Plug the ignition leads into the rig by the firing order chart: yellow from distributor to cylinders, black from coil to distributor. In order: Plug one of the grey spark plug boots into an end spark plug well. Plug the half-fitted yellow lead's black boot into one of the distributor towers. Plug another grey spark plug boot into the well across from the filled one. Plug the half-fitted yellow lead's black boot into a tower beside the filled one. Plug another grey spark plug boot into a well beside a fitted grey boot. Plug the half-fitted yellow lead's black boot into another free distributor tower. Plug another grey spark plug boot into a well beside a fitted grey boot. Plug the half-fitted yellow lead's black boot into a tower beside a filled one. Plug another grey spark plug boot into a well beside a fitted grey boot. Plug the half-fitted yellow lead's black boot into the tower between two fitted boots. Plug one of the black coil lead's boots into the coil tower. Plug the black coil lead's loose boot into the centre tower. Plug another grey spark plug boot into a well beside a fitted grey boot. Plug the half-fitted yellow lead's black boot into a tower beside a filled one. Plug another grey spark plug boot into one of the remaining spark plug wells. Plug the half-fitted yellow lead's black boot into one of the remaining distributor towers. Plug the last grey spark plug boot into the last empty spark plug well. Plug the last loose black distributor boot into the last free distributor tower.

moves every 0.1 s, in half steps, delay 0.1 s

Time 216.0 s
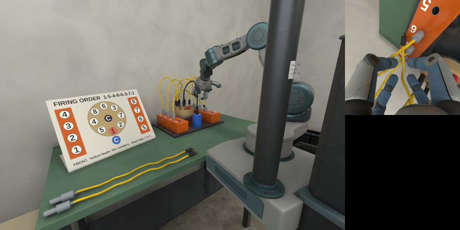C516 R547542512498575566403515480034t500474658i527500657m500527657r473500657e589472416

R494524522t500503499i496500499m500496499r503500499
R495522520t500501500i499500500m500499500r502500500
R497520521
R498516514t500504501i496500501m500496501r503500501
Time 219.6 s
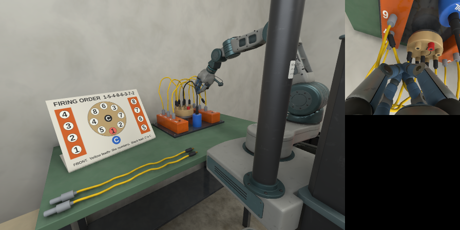C516 R542533503466576555406470483000t500494660i510500661m500508660r490500660e602469408

R500500500500500500500
hold
R500500500
hold
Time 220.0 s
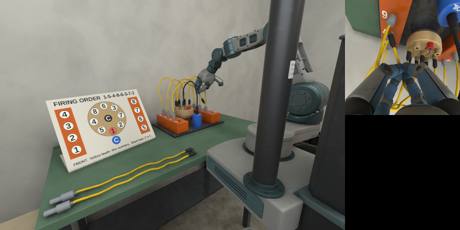C516 R542533503466576555406470483000t500494660i510500661m500508660r490500660e602469408

hold
hold
hold
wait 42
R499480493497502507500
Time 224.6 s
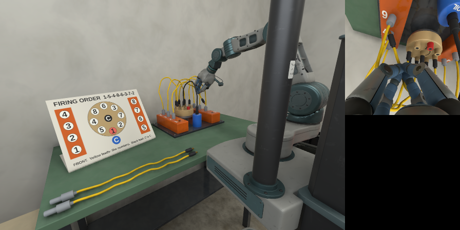C516 R542533503466576555406470483000t500494660i510500661m500508660r490500660e602469408

R501460483492502514500
R506446472488502517500
R513444462488500517500
R530450445489500510500
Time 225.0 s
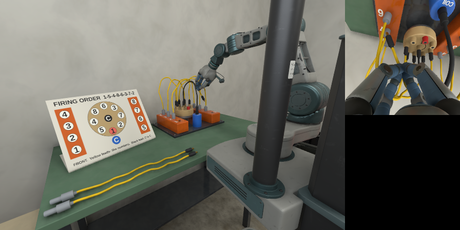C516 R542526500460576552409462486000t500494660i510500661m500508660r490500660e605468405

R546462429490498502500
R554478417488496497500
R552496410487494494500
R547518407483492490500
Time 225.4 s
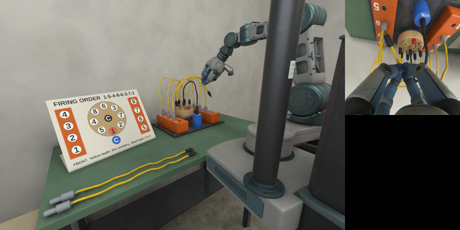C516 R550518486457578546410458489000t500494660i510500661m500508660r490500660e613465394

R543538407479490488500
R533558418476490489500
R524574429476490489500
R513588449477488487500
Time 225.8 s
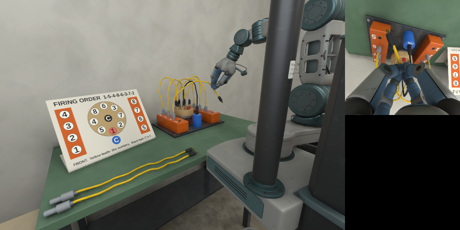C516 R560525467461586533408462489000t500494660i510500661m500508660r490500660e617463383

R504594467477488487500
R498596479478492490500
R496592485480492491500e477514545
R499578488488494492500
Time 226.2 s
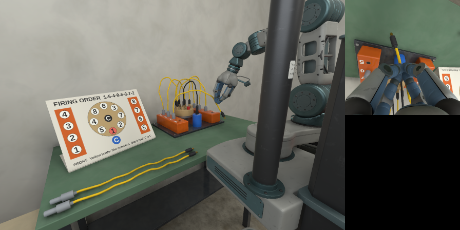C516 R561544458466593515406468487000t500494660i510500661m500508660r490500660e615464388

R499564493495498496500
R499552497498500499500
R500542500
R502522501
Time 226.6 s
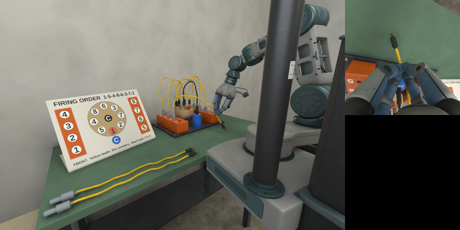C516 R561559456469595509405470487000t500494660i510500661m500508660r490500660e612466394

R500508500
hold
hold
hold
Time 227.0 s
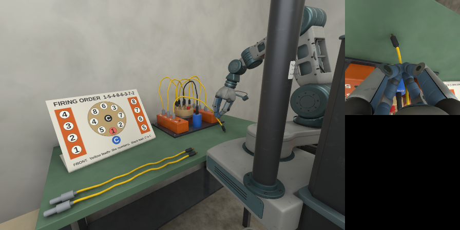C516 R561562456469595509406470487000t500494660i510500661m500508660r490500660e611467395

hold
hold
hold
hold
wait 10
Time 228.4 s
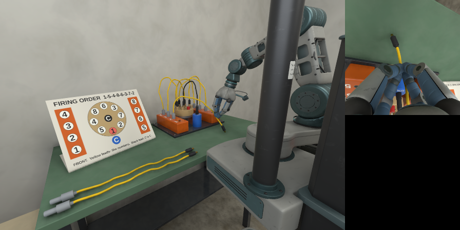C516 R561562456469595509406470487000t500494660i510500661m500508660r490500660e611467395

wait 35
Rt500538469i447500448m500448448r551500450
R500500500t500528478i457500461m500458462r541500463
Rt500504491i486500485m500487486r514500486
Rt500484498i512500496m500514497r488500497
Rt500483499i516500498m500519498r484500499
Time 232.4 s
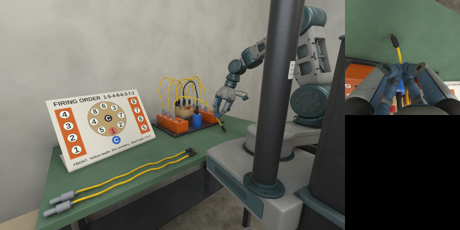C516 R561561456469595509406470487000t500492658i510500660m500508659r489500659e611467395

Rt500483502
R500498500t500491501i510500501m500510501
R500494500
R505482498
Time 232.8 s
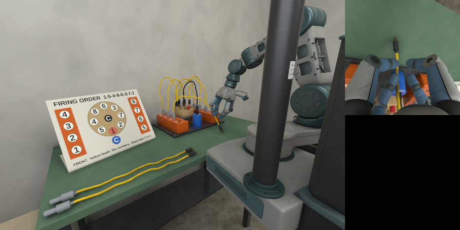C516 R561562456469595509405470487032t500474658i525500658m500525657r475500658e611467395

R511466496
R515454496
R518450495501498498500t500505500i495500500m500495500r506500500
R521468498502488492500
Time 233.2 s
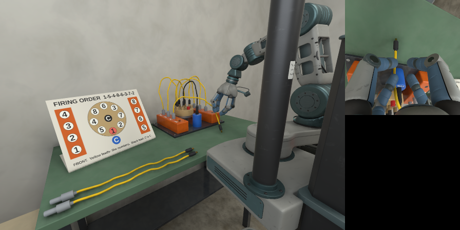C516 R562556456469595509405470487033t500474658i526500658m500526657r474500658e613466392

R519490502502474486500t500505500i495500500m500495500
R515506505502464477500t500508497i488500495m500488495r512500495
R515514505501458474500t500501499i498500499m500499499r502500499
R512518499502460477500t500499500i500500501m500501500r499500500
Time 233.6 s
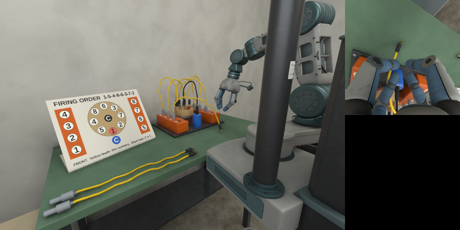C516 R567552456477597506406480471021t500480657i520500657m500520657r481500657e613465392

R510522493501466478500i504500502m500504502
R509522489499474482500t500499501
R509520491499482488500m500501501
R507512494500490496500
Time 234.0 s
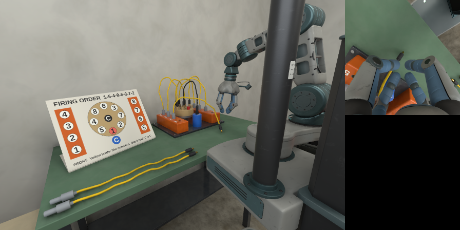C516 R570556455491600502415494448022t500479657i520500657m500520657r480500657e610465395

R503504497501496498500
R500500500
hold
hold
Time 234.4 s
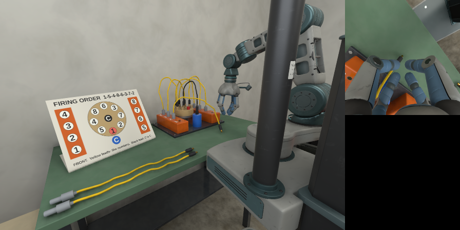C516 R571557454493600502417496444022t500479657i520500657m500521657r480500657e610466395

R499504502499510502500t500498500i502500500m500502500r497500500
R497508505498522504500
R497512507496532505500
R495514506495538506500
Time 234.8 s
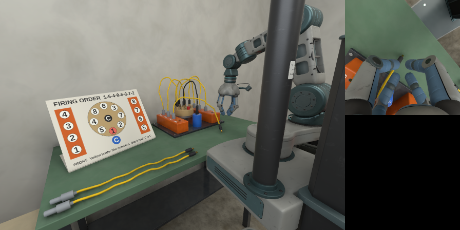C516 R571558454492600502413494451024t500478657i522500657m500522657r478500657e610466396

R494516508497542507500
R496516509497542507500
R494516508495542506500
R494516508495544506500e496510505
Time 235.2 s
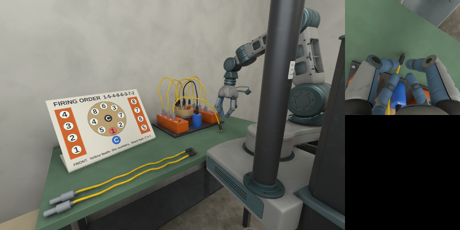C516 R569561456488599502403489478026t500478657i522500657m500523657r477500657e610466398

R494516508497542507500
R495518506497540507500
R491528509497536505500
R489540510497528503500
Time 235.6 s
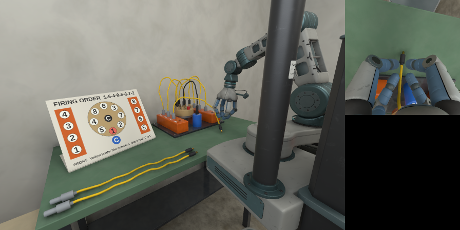C516 R568565458484599503402484509026t500477657i522500657m500523657r477500657e609468400

R490544507499514502500
R492540507t500505500i495500500m500495500r504500500
R495524502
R498508499500500500500t500505500m500495500r504500500
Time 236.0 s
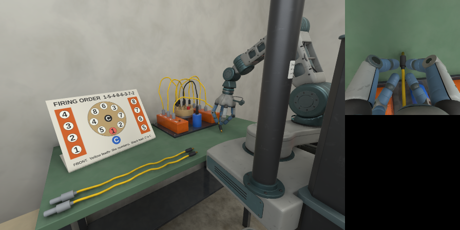C516 R566574460483598504404483522025t500478657i522500657m500522657r478500657e606470405

Rt500505500i495500500m500495500r504500500
Rt500505500i495500500m500495500r504500500
Rt500505500i495500500m500495500r504500500
Rt500505500i495500500m500494500r505500500
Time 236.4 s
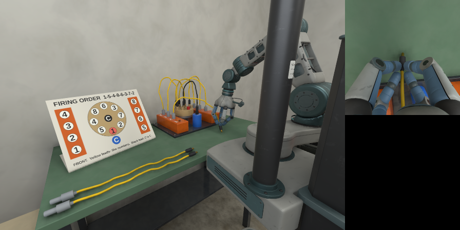C516 R566575460483598504404483522012t500485658i516500657m500516658r482500657e606470405

Rt500505500i495500500m500493499r506500500
Rt500505500i495500500m500498499
R500502500t500506500i494500500m500498498
Rt500507499i493500499r503500498
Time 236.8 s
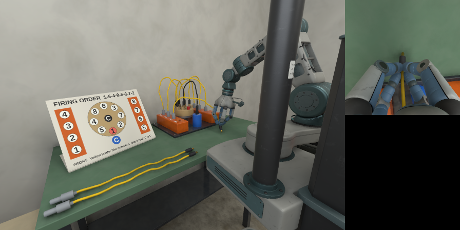C516 R566574460483598504404482522007t500490658i512500658m500516660r483500659e606470405

Rt500508498i492500498
Rt500508498i490500498
Rt500509496i488500494m500490496r511500496
Rt500520487i471500481m500473484r528500484
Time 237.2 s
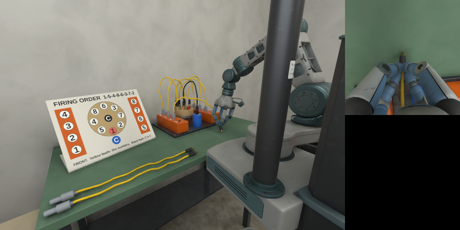C516 R566575460483598504404483522006t500491660i511500660m500516659r483500659e606470405

Rt500532477i456500463m500458469r543500469
Rt500536471i451500454m500453460r548500459
Rt500531477i457500463m500460469r541500468
Rt500528481i462500470m500466475r536500474
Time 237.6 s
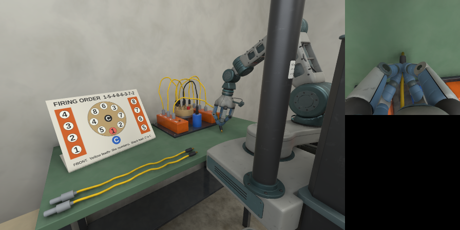C516 R566575460483599504404483522001t500492659i509500659m500512657r487500658e606470405

Rt500524484i466500475m500471480r531500479
R499498502t500521488i471500481m500476485r526500484
R499484513501498503500t500517490i477500485m500481489r520500488
R495466526505496504500t500513493i483500490m500487493r514500492
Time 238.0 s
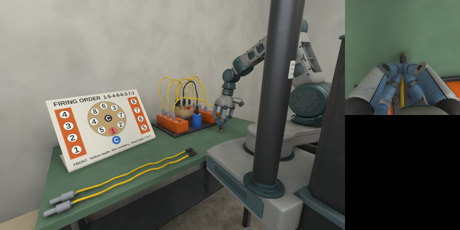C516 R566574460483599504404483522001t500492659i509500660m500512657r487500658e606470405

R492444542510488507500t500510495i487500493m500491496r510500495
R486428555515482511500
R480412568519476515500
R470406574524472515500
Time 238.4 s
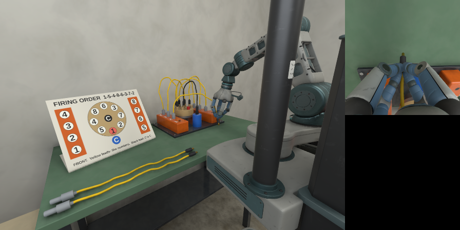C516 R564563468478597508404477513002t500492660i510500660m500513658r486500658e608469405

R457408579526470516500
R444416580528472515500
R431434583528472515500e487516542
R420452582529474513500e477522551
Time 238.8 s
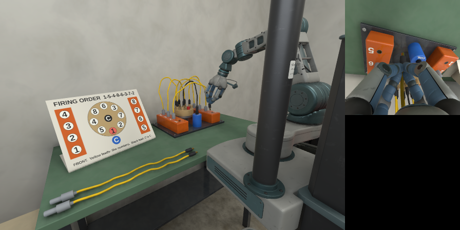C516 R555544485464591519407466488002t500492660i511500660m500513658r486500658e608469410

R417476574527478513500
R421494561522484510500
R438504544515490505500
R455508530
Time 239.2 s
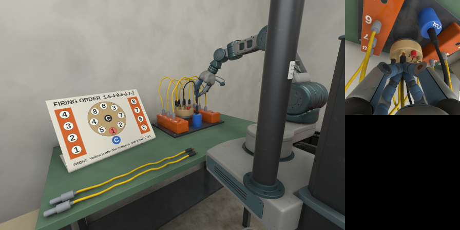C516 R538538500453584528414463466002t500492660i511500660m500513658r486500658e603473421

R477506516504498502500
R493504506
hold
hold
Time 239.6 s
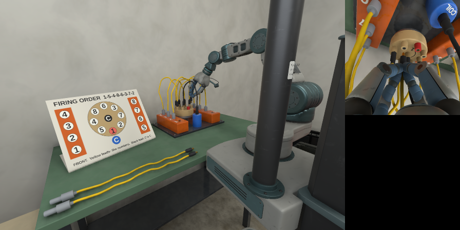C516 R532539505451582530415464462002t500492660i511500660m500513658r486500658e599475425

hold
hold
R498510499499502497500
R496522500495502496500
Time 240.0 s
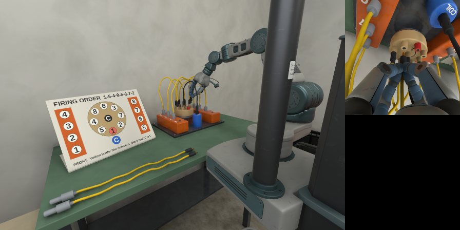C516 R532539505451582530415463462002t500492660i511500660m500513658r486500658e599475425

R496526500
R499522502
R503518499
R501518498
